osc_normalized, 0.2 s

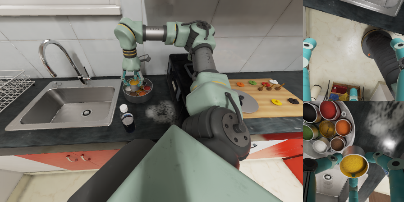R 456 -335 191, 0 1 -100, -61 80 1, 48, tips 0 -31 146, 28 16 146, -29 16 146. L 522 191 435, 0 0 -100, 0 -100 0, 142, tips 0 82 147, 71 -41 147, -71 -41 147. Base. Head -48 48. Camera 79 -60 543, 45 -50 -75, -74 -67 0

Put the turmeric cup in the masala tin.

[0.189, -0.195, -0.126, 0.000, 0.000, 0.087, 0.53, 0.000, 0.000, 0.000, 0.000, 0.000, 0.000, 0.000, 0.000, 0.000, -0.001, -0.002, 0.001, 0.000, 0.000, 0.000, -1.00, 0.000, 0.000, 0.000, 0.000, 0.000, 0.000, 0.000, 0.000, 0.000, 0.000, 0.000, 0.000, 0.000, 0.000]
